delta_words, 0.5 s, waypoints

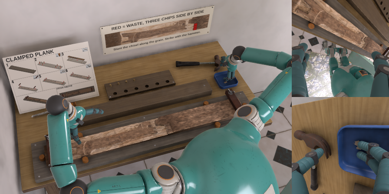R 447 1367 1332, -11 93 36, 28 38 -88, 68, tips 0 -43 143, 12 43 144, -12 42 144. L -224 1115 779, 32 91 27, 63 -42 65, 126, tips 0 75 145, 12 -74 147, -12 -75 147. Base. Camera 1376, 0 77 64, 100 0 0

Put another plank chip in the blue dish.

R down 1 near 2 open 1t500500500i500499499m500499500 L right 0t500501500i500500500m500499500 B500500500
